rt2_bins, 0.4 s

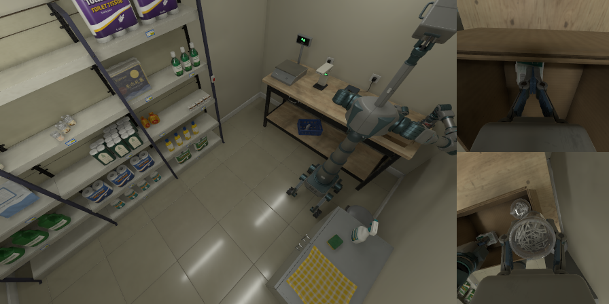R 537 -333 1096, 26 -6 -96, -26 -97 0, 49. L 489 -108 946, -1 17 -99, 100 1 -1, 0. Base. Camera -1302 -98 2365, 33 47 -82, 74 -66 -8

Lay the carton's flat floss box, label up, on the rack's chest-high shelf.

0 128 128 128 128 128 128 133 124 136 135 128 129 128 149 128 128 128
